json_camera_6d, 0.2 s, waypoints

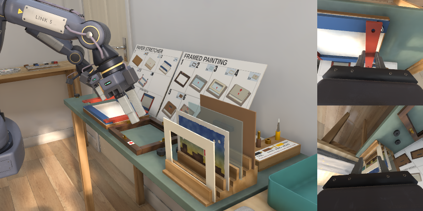R -55 24 774, 45 88 16, 27 -31 91, 42. L -264 -41 1395, 39 79 48, -52 -24 82, 27. Base. Camera 440, -5 -95 -31
{"right": {"position": [-0.055, 0.024, 0.774], "rotation": [-0.850, 0.370, 0.375, 0.269, -0.308, 0.913], "gripper": 0.042}, "left": {"position": [-0.264, -0.041, 1.395], "rotation": [-0.757, 0.572, -0.315, -0.521, -0.236, 0.820], "gripper": 0.027}, "base": [0.000, 0.000, 0.000]}

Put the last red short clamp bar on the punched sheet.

{"right": {"position": [-0.054, 0.024, 0.774], "rotation": [-0.850, 0.371, 0.375, 0.269, -0.307, 0.913], "gripper": 0.042}, "left": {"position": [-0.264, -0.041, 1.397], "rotation": [-0.757, 0.573, -0.314, -0.520, -0.237, 0.821], "gripper": 0.000}, "base": [0.000, 0.000, 0.000]}
